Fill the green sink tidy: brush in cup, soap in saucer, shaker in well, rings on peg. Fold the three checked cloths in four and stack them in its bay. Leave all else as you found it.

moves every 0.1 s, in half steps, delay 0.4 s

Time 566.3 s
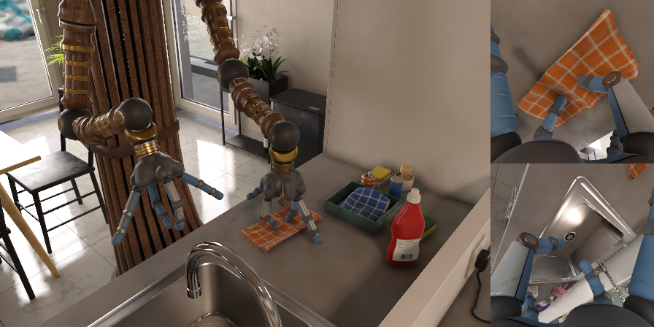C528 R455658460529588463554453430047t500466679i645500658m500533679r356500660e366630557 L526690503500600500424500435029t500524679i645500659m500475679r354500658e490606600

Lt500489494i491500507m500516490r508500506
Li492500506r508500506
Li492500505r507500505
Lt500489493i492500505
Li493500504
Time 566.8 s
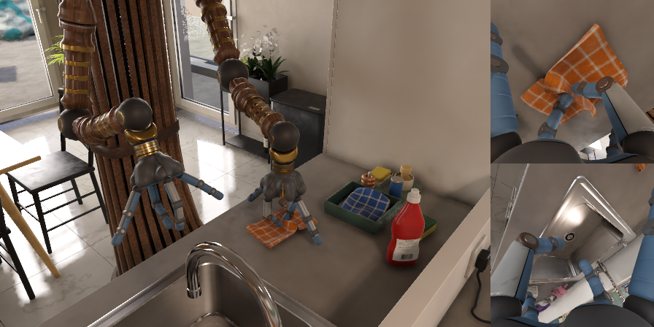C528 R455658460529588463554453430047t500466679i645500658m500533679r356500660e366630557 L526691503500600500424500435000t500512674i639500663m500492672r360500663e490606600

Li493500504r499500499
Li493500504
Li494500503
hold
Li497500501
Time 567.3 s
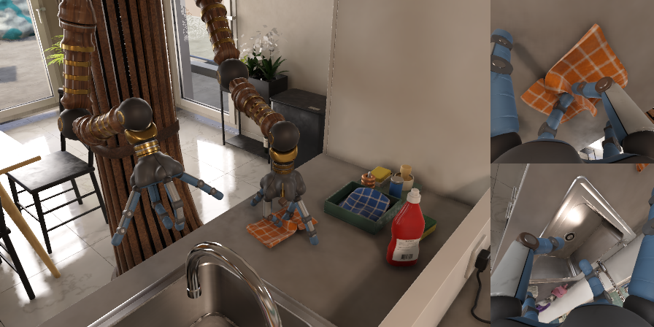C528 R455658460529588463554453430047t500466679i645500658m500533679r356500660e366630557 L526691503500600500424500435000t500512674i626500672m500492672r373500672e490606600

Li497500501
Li497500501
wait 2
Li499500500
hold
L498498503
hold
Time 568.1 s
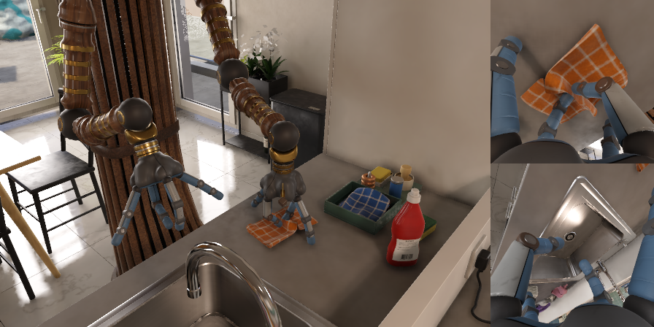C528 R455658460529588463554453430047t500466679i645500658m500533679r356500660e366630557 L526691503500600500424500435000t500512674i615500677m500492672r376500674e490606600

hold
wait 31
L500490504
L500484504
L500482504
L499482502
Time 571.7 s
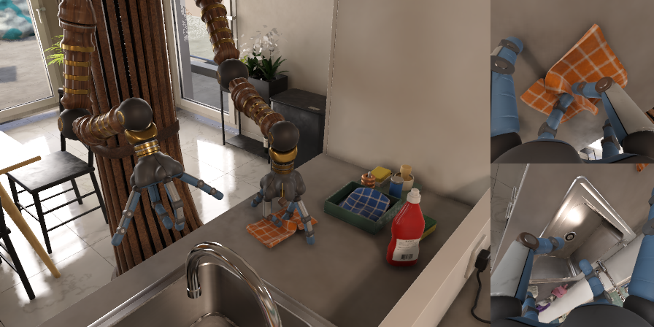C528 R455658460529588463554453430047t500466679i645500658m500533679r356500660e366630557 L526691503500600500424500435000t500512674i615500677m500492672r376500674e490606600

L499484502
L499482502
L500478504
L500476504
L500474504
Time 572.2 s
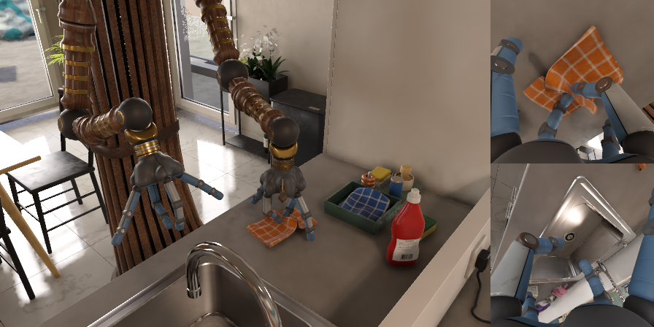C528 R455658460529588463554453430047t500466679i645500658m500533679r356500660e366630557 L526687503500600500424500435000t500512674i615500677m500492672r376500674e490607601

L498474503
L499474502
L499474502
L501482503
hold
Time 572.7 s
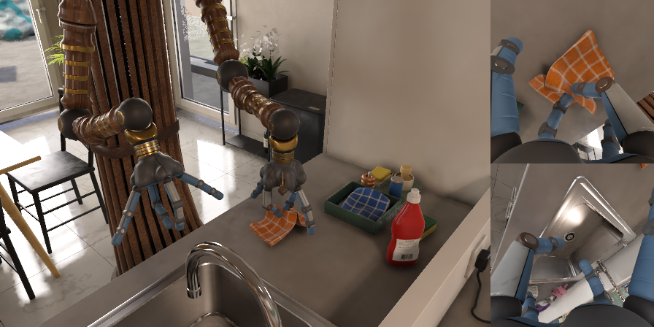C528 R455658460529588463554453430047t500466679i645500658m500533679r356500660e366630557 L526681504500600500424500435000t500511674i615500677m500492672r376500674e489607602

hold
hold
hold
hold
hold
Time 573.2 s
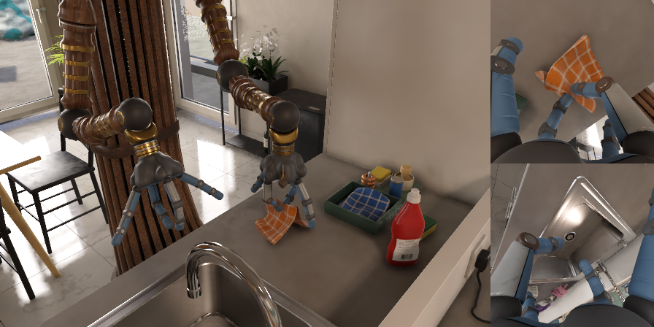C528 R455658460529588463554453430047t500466679i645500658m500533679r356500660e366630557 L526677504500600500424500435000t500511674i615500677m500492672r376500674e490607602

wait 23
L499486502
L500476500
L502472501
L502472501
L502470501
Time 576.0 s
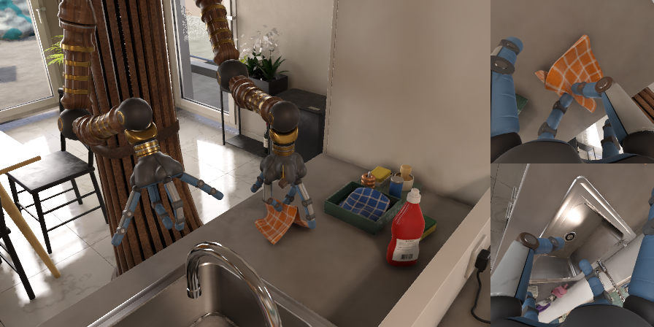C528 R455658460529588463554453430047t500466679i645500658m500533679r356500660e366630557 L526676504500600500424500435000t500511674i615500677m500492672r376500674e490607602

L502472501
L504474497499500502500
L506474494
L507474492497498501500
L507476495496498503500
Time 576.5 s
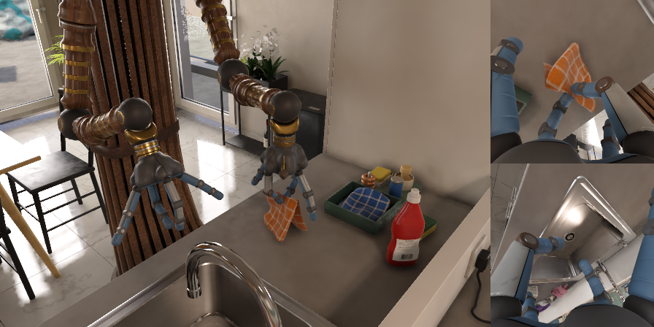C528 R455658460529588463554453430047t500466679i645500658m500533679r356500660e366630557 L527669503500600500424500435000t500511674i615500677m500492672r376500674e490607601

L507478495
L508478493499498502500
L511484488496498503500
L514490483494498503500
L516492484494496503500
